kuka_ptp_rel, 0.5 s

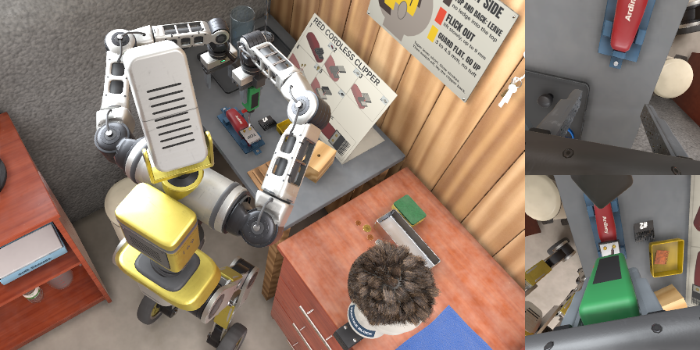R joints 121 -3 -113 69 -52 82 -5, 453 60 220, 0 0 -100, 92 -38 0, 42. L joints 102 39 -104 81 100 -86 -74, 519 223 132, 0 0 -100, -91 41 0, 76. Torso joints 360. Base. Camera -422 -445 1383, 47 24 -85, 52 -85 5

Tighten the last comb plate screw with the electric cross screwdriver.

R: PTP_REL {A1 1.25, A2 -0.17, A3 0.40, A4 3.07, A5 0.58, A6 -1.16, A7 4.86}
R: GRIP(31.9)
